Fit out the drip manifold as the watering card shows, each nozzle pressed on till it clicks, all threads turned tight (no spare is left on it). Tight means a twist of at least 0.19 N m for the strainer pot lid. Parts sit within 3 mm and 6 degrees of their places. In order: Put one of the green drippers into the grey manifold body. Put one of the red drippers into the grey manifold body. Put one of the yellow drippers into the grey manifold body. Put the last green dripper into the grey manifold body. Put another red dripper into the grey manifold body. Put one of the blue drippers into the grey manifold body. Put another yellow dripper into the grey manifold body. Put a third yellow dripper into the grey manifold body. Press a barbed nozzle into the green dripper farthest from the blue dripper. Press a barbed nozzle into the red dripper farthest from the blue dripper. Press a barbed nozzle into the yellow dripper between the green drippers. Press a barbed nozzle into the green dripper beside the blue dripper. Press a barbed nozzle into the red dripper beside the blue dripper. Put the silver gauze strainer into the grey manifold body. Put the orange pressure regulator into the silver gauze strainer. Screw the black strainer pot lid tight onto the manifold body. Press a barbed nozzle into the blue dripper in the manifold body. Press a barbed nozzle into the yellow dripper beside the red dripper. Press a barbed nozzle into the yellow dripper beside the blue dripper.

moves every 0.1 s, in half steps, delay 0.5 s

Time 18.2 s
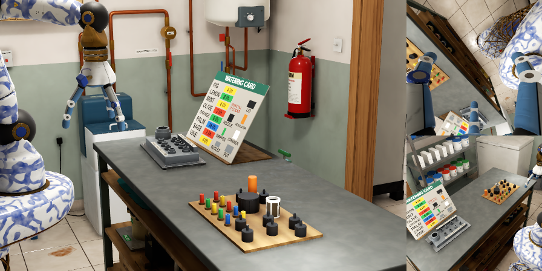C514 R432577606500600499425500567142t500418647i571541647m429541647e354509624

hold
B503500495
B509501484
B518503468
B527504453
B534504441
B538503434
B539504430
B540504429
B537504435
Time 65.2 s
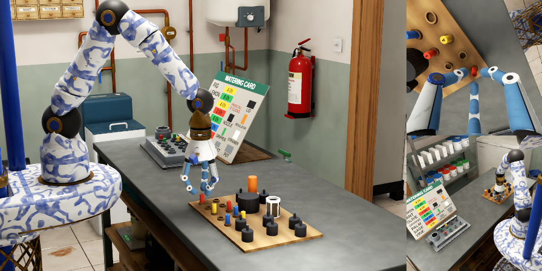C514 R495638644500600500426500567022t500481647i517510646m483510647e438517655

Rt500505500i496498500m505497500
Rt500502499i498499499m503498498
Rt500504497i494496496m507496495
R500490500t500508495i490494494m511494493
R500478504t500509495i489494494m512493493
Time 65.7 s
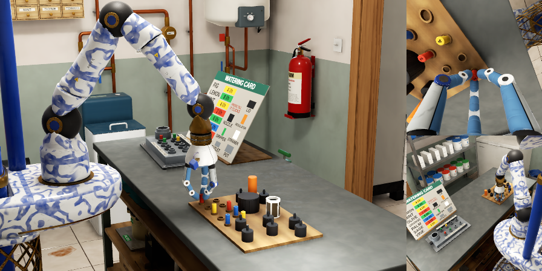C514 R495640644500600500426500567010t500488647i513507647m489506647e440518655

R497470525
R492470550
R486474580
R484478601
R483480616
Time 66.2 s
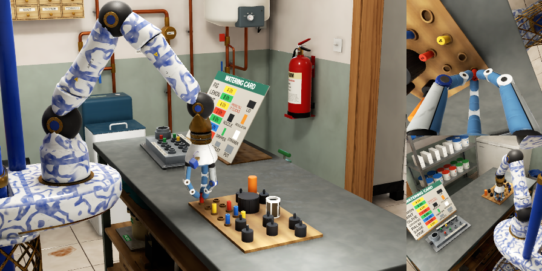C514 R495638644500600500426500567007t500489646i511506646m491505647e438517655

R483484621
R482486625
R480488624
R482488623
R482488625
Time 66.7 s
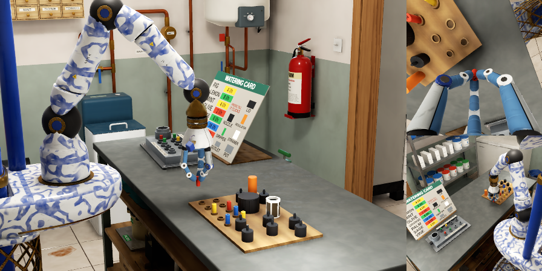C514 R492631666500600500426500567007t500489646i511506646m491505647e432513663

R480490624
R480492624
R482492623
R482492625
R482494623e510522558
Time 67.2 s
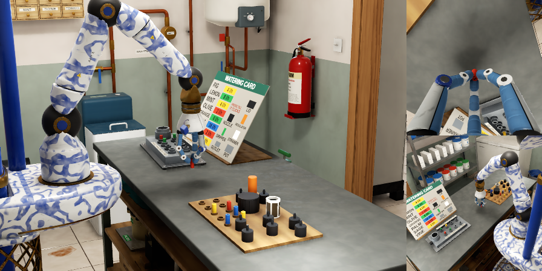C514 R487628699500600500426501567007t500489646i511506646m491505647e429513674

R480494624
R482496619
R484498612
R485500594
R489502575
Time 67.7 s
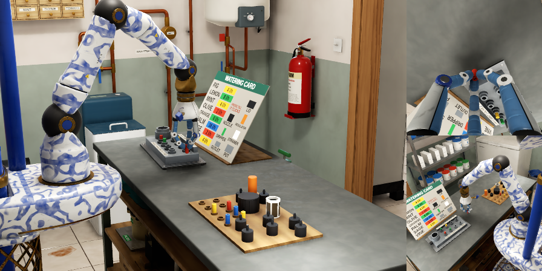C514 R482626732500600500426500567007t500489646i511506646m491505647e432518687

R492504550
R495508530
R498506511
R501500502500500500500
hold
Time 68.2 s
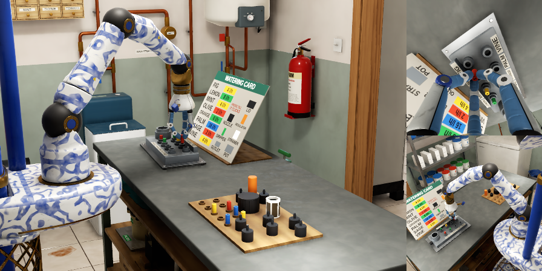C514 R478625759500600500426500567007t500489646i511506646m491505647e434526701

R500500500
hold
R500504500
R503508501
R503512501
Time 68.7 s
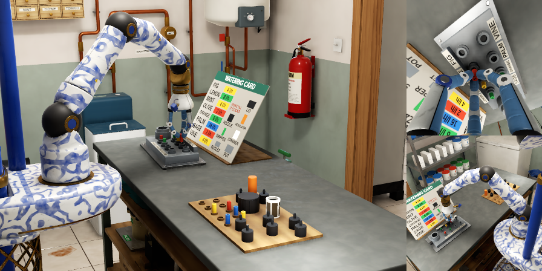C514 R477626763500600500426500567007t500489646i511506646m491505647e435528704

R502512499
R500510500
R500510500t500508496i489493494m511494494
R500512500
R500512500
R500510500
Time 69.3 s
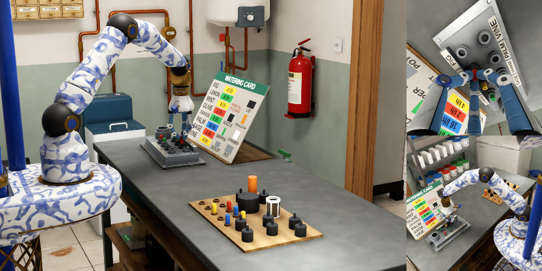C514 R478629763500600500426500567007t500489646i511506646m491505647e436529705

hold
hold
Rt500507496i490494494m510495494
R500500500t500504498i495497497m505497497
R500502500t500499500i500500501m500500501
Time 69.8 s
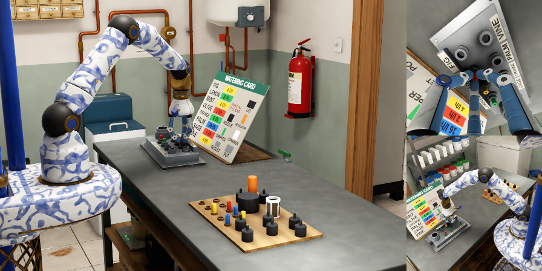C514 R478632764500600500426500567007t500489646i511506646m491505647e437530705

Ri501501500m499501500
Rt500498500i501501500m499501500
Rt500498500i502501499m498501499
Rt500497500i503502500m497502500
Rt500491500i508505500m491505500
R499498498i506504500
R499488498i504502500m494503500
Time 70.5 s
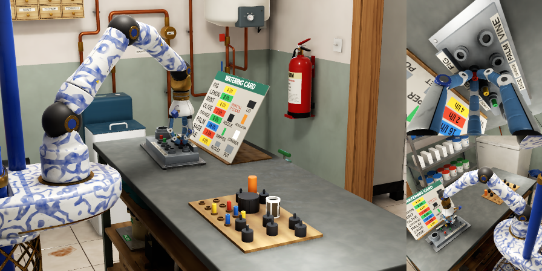C514 R478632764500600500426500567010t500488647i513507647m489506647e437530705

R502476495500502500500
R508468476500512500500
R515466449500522500500
R522472418500528500500
R530480396500528500500
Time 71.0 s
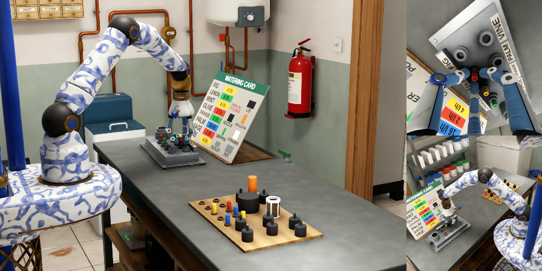C514 R478632763500600500426500567027t500479646i519511646m482511647e436529705

R533486382501528502500
R534490377499528503500
R536492377498528501500
R536494377498528501500
R535496375498528501500
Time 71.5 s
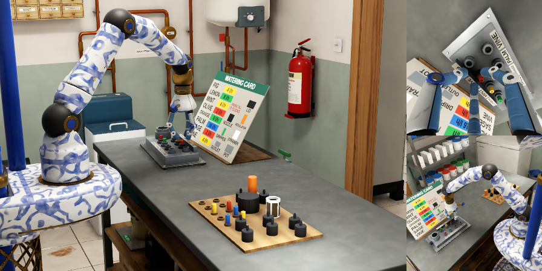C514 R481624750501600500438500578029t500478646i520511646m480511647e434522695

R536500377498528501500
R534502377498528501500
R534500377498528501500e502496471
R536500377497528499500
R536504377499528498500
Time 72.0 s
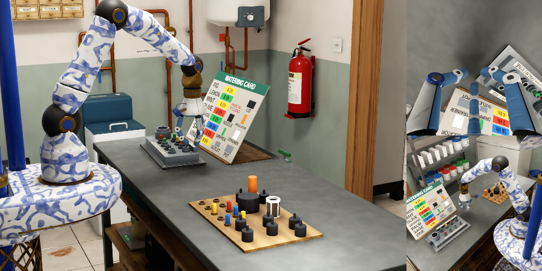C514 R490622718500600501460499592029t500478646i520511646m480511647e431516681

R536506377500528500500
R535506375498530501500
R536506377498528501500
R536508377497528499500
R534512377499528498500
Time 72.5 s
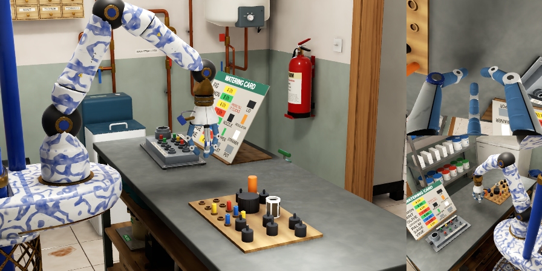C514 R499623685500600500485500599029t500478646i520511646m480511647e433515672

R533514375499528498500
R531518383500528500500
R532522389497528499500
R527528410497528499500
R519532433499526498500
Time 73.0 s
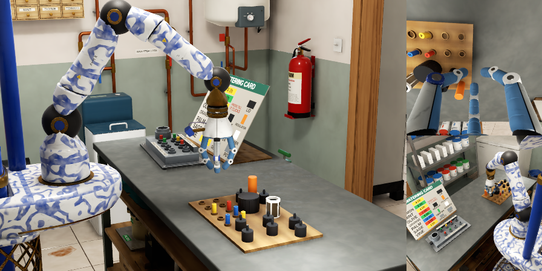C514 R508625652500600500511500599029t500478646i520511646m480511647e442519662

R510532460499518498500
R504528483
R501516497
hold
hold
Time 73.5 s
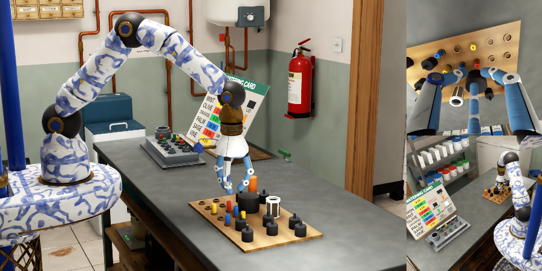C514 R516631624499600501536500593029t500478646i520511646m480511647e453528652

hold
R499510498t500505500i496498500m505497500
R500518496
R500520496t500505500i496498500m505497500
R499516498t500505500i496498500m505497499
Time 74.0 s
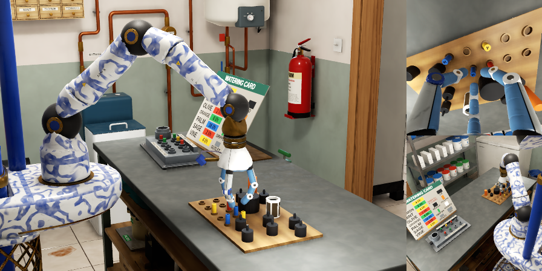C514 R517636620500600500541500591029t500478646i520511646m480511647e454530651

Rt500505500i496498500m505497499
Rt500505500i496498500m505497500
Rt500505500i496498500m504498500
R500500500t500505500i496498500m504498500
Rt500501499i498499499m502499499
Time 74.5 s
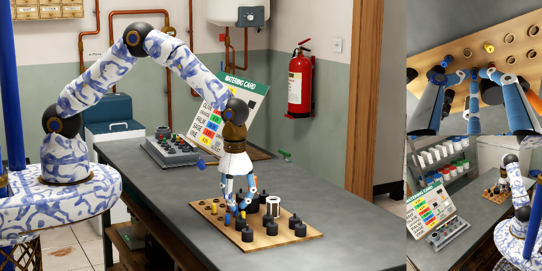C514 R517639619500600500541500591017t500484646i516509646m486508647e456532650

R500498500t500504497i494496496m507496496
R500488500t500507495i490494493m511494493
R499474503500498500500i489494493m511494493
R495458515500490500500t500508496i490494494e483480517
R489448532500482500500
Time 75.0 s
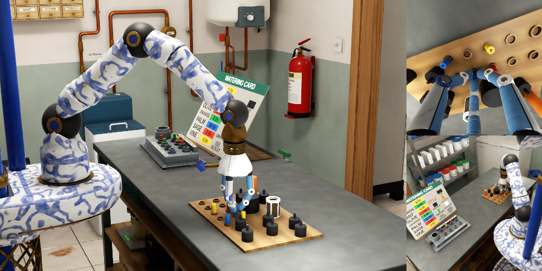C514 R517640619500600500541500591009t500489647i512507647m490506647e456532650

R476450565500476500500
R465460591500476500500
R458470611501476502500
R456478618499476503500
R455484621501476502500
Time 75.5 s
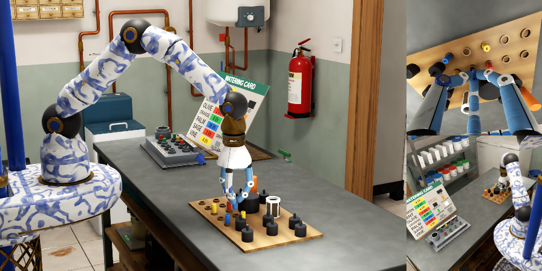C514 R516632623500600500535500594007t500489646i511506646m491505646e452528653

R453488621501476502500
R452492620501476502500
R455494621501476502500
R455496621501476502500
R455496621501476502500
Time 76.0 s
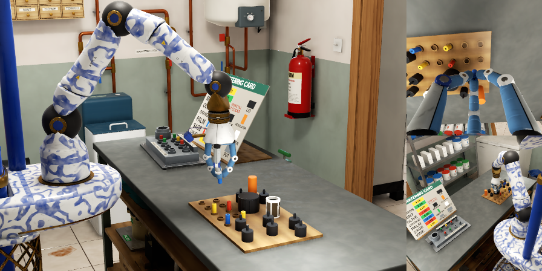C514 R505624651501600500513500599007t500489646i511506646m491505646e438517663

R453498621503476501500
R455498621503476501500
R454500619501476502500
R455500621501476502500
R453502621503476501500
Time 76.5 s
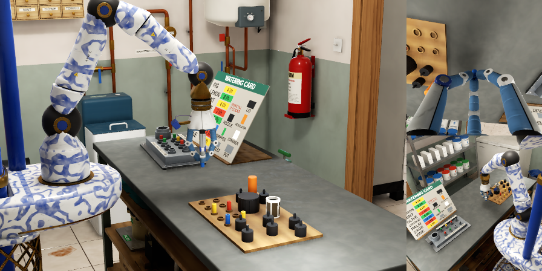C514 R493623683500600499491501600007t500489646i511506646m491505646e428512671

R454504619503476501500
R455504621502476499500
R455504621500476500500
R455504616500476500500
R459506608503476501500e504522554
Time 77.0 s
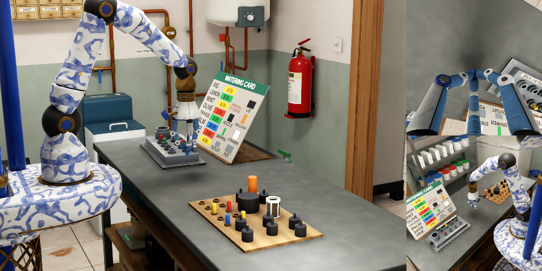C514 R481623715500600500469500595007t500489646i511506646m491505646e425513680

R464508594503474501500
R472510576502476499500
R481510550502486499500
R490510530
R494506513
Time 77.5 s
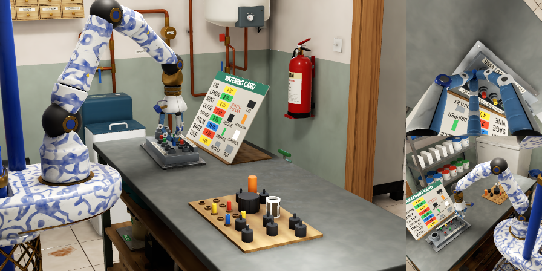C514 R470624746500600499449501586007t500489646i511506646m491505646e427518693

hold
hold
hold
hold
hold
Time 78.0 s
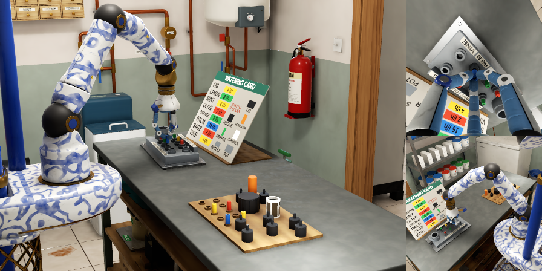C514 R465626759500600500440500580007t500489646i511506646m491505646e428522700

R503502501
R504504500
R504504500
R502504499
R500506500
R500510500
R500512500
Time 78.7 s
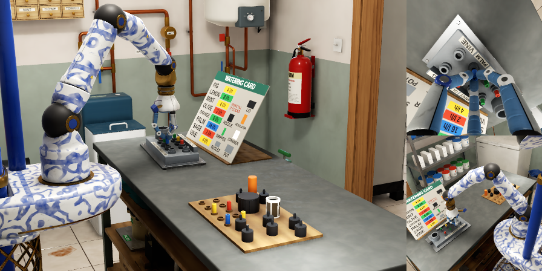C514 R465626759500600500440500580007t500489646i511506646m491505646e428522700

R500512500
R500510500
R500510500
R499510498
hold
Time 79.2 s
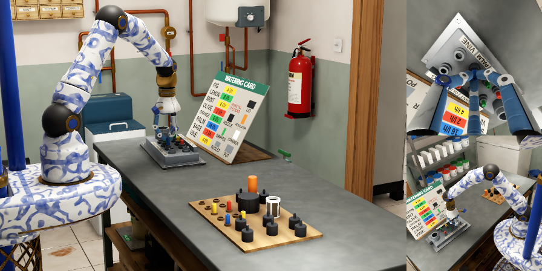C514 R465629759500600500440500580007t500489646i511506646m491505646e429523701

hold
hold
R500500500t500504498i494497497m506497497
R500502500t500501500i499499500m501499500
Rt500499500i501500500m499500500
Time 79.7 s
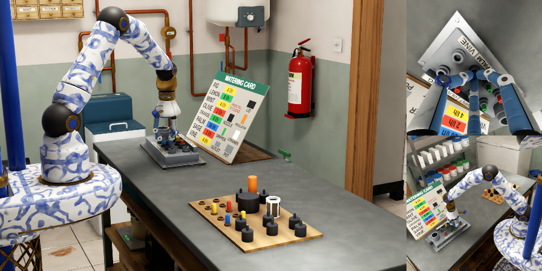C514 R465632759500600500440500580007t500489646i511506646m491505646e429523702

Rt500499500i501501500m499501500
Rt500498499i502501499m498501499
Rt500497500i502501500m498501500
Rt500492500i507504500m493505500
R500498500t500492501m493505501
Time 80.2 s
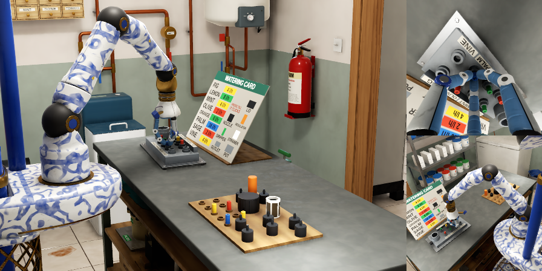C514 R465632759500600500440500580009t500488646i513507646m489505647e430523702

R500488500i504503500m494504500
R502476495t500497500
R507470474i500500501m498501500
R514470447t500499500
R523478416
R530488396
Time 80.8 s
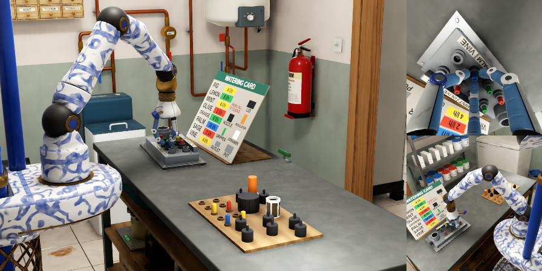C514 R465632759500600500440500580025t500480646i519511646m483510647e429523702

R535496381
R536500377
R535502375
R537504374
R536504377
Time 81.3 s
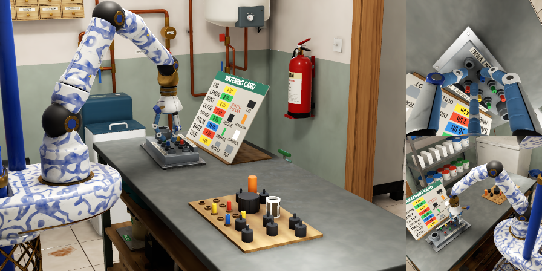C514 R469625746500600500440500580028t500478646i519511647m481511646e427517691

R536506377
R535508375
R537508374
R537508376499498498500
R536510377
